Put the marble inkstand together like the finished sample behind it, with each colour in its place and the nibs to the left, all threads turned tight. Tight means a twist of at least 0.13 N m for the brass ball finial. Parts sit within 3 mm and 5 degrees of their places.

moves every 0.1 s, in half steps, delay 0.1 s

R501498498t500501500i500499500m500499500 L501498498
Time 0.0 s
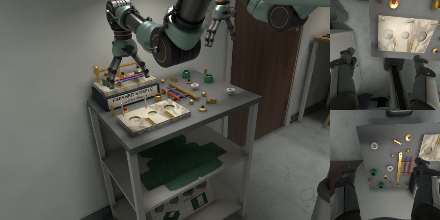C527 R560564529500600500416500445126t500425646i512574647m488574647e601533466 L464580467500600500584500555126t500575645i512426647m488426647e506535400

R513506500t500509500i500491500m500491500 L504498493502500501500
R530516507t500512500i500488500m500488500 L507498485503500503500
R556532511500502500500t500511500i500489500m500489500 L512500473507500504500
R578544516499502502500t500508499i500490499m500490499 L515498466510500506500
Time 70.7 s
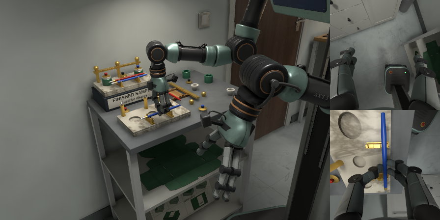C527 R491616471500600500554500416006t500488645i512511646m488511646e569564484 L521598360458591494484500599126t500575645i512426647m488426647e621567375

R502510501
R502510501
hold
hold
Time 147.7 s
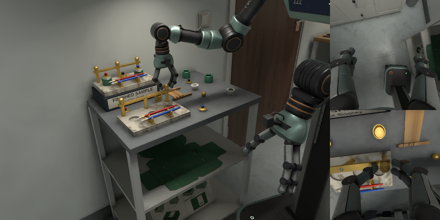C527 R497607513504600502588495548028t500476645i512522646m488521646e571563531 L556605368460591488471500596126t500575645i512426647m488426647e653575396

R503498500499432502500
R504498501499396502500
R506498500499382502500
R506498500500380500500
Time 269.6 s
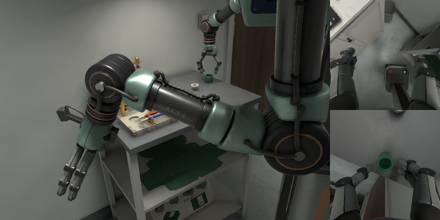C527 R556617580500600499411500545057t500462645i512536647m488536647e590514523 L451590359459591510523500597126t500575645i512426647m488426647e549560334

hold
R500512497
R500528497t500504500i500496500m500497500
R501534496500502500500i500497500
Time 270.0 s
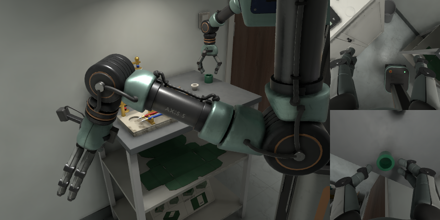C527 R556617580500600500411500545057t500462645i512536647m488536647e590515523 L451590359459591510523500597126t500575645i512426647m488426647e549560334

R500528497t500503500i500497500m500497500
R500516497t500505500i500495500m500495500
Rt500505500i500495500m500495500
R503496497t500505500i500495500m500495500
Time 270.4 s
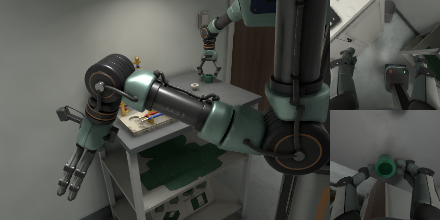C527 R556624580500600500411500546050t500466645i512533647m488533647e586522520 L451590359459591510523500597126t500575645i512426647m488426647e549560334

Rt500505500i500495500m500495500
Rt500505500i500495500m500499500
Rt500501500i500495500
Rt500504499i500497499m500496499
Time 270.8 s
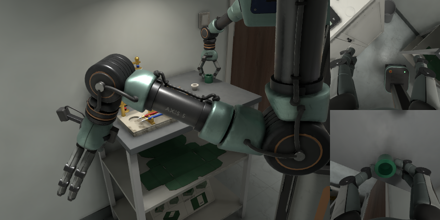C527 R556624580500600500411500545041t500471646i512528647m488529647e587522520 L451590359459591510523500597126t500575645i512426647m488426647e549560334

Rt500510497i500493498m500491498
Rt500515495i500490497m500487497
hold
Rt500515496i500489497
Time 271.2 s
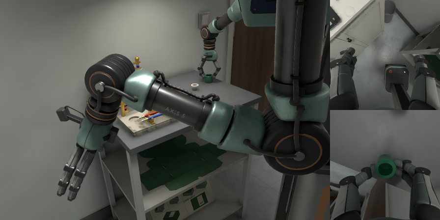C527 R556624580500600500411500546038t500472645i512527646m488528647e587522520 L451590359459591510523500597126t500575645i512426647m488426647e549560334

Rm500487497
Rt500515496
R500494497
R498478496502498501500i500489497
R492460491501496498500t500516495i500488497m500486496
R475452474501490498500
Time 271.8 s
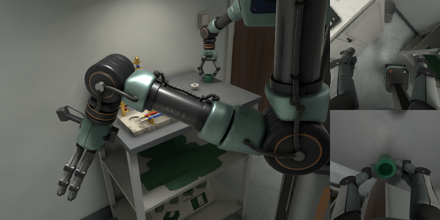C527 R555623580500600500411500545037t500473645i512526646m488528647e588520521 L451590359459591510523500597126t500575645i512426647m488426647e549560334

R455454454500486500500
R433458436498480499500
R418458424498474499500
R409462416500472497500
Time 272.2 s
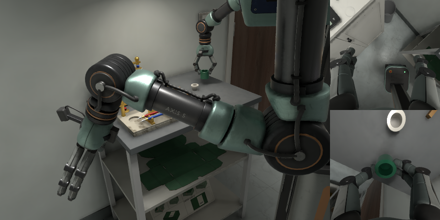C527 R547614572501600501407501537037t500473645i512526646m488528647e592509525 L452590359459591510523500597126t500575645i512426647m488426647e549560334

R404462412500470497500
R403462411498470499500
R403462411500470500500
R403462411500470500500
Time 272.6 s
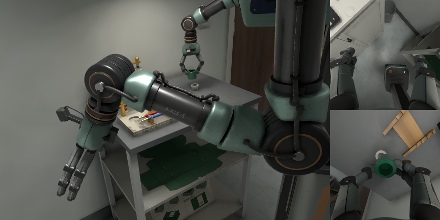C527 R530608557503600501402503519037t500473645i512526646m488528647e590510525 L451590359459591510523500597126t500575645i512426647m488426647e549560334

R401462409500470500500
R404464412500470497500
R404466409500468497500
R404466406501468498500
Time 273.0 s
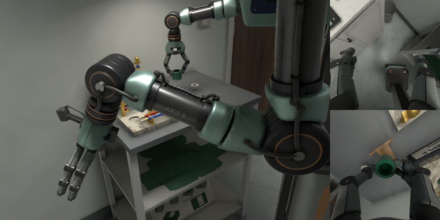C527 R508600537503600502400503495037t500473645i512526646m488528647e582528517 L451590359459591510523500597126t500575645i512426647m488426647e549560334

R406468406501470498500
R409474403501472498500
R413480398501474498500
R415488395501482498500
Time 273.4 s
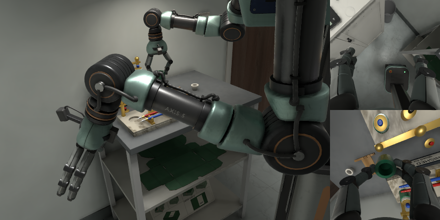C527 R488594518504600503404505474037t500473645i512526646m488528647e563546500 L451590359459591510523500597126t500575645i512426647m488426647e549560334

R420496394501492498500
R432506391
R450520395501500498500
R466542401
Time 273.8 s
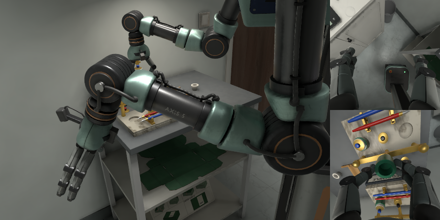C527 R472593497505600504406506466037t500473645i512526646m488528647e544554476 L451590359459591510523500597126t500575645i512426647m488426647e549560334

R473562404
R479574425503500500500
R479576451
R484564476500506500500
